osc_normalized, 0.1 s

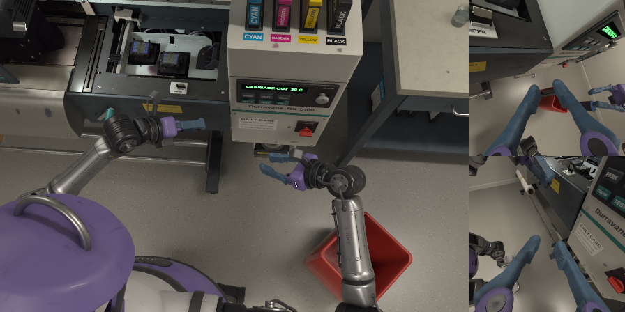R 437 -266 958, 32 78 -53, 83 -50 -23, 25. L 525 -63 971, 42 -69 -59, -9 -68 73, 23. Camera 127 -211 1873, 33 4 -94, 8 -100 -2

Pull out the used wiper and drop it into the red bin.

[-0.001, 0.003, -0.002, 0.000, 0.000, 0.000, 0.49, -0.041, -0.102, -0.090, -0.087, 0.037, -0.019, 1.00]
